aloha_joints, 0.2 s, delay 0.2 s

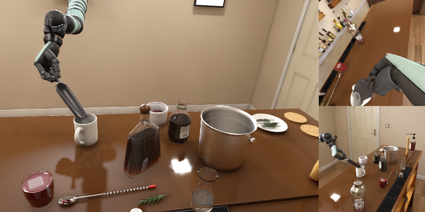R joints 43 67 41 17 -68 89, 609 -587 222, 82 -9 -56, -44 -73 -53, 2, tips 15 37 124, 21 54 125, 5 53 125, -12 43 56, -28 40 51. Torso joints 597. Base. Camera 1355 -1018 537, -49 74 -46, 81 58 6
[0.745, 1.178, 0.713, 0.294, -1.185, 1.557, 0.02, 0.015, 0.037, 0.124, 0.021, 0.054, 0.125, 0.005, 0.053, 0.125, -0.012, 0.043, 0.056, -0.028, 0.040, 0.051, 0.597, 0.000, 0.000, 0.000]

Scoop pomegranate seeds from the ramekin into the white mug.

[0.728, 1.197, 0.682, 0.360, -1.170, 1.501, 0.00, 0.019, 0.056, 0.117, 0.020, 0.039, 0.118, 0.005, 0.049, 0.123, -0.012, 0.043, 0.055, -0.028, 0.040, 0.051, 0.597, 0.000, 0.000, 0.000]
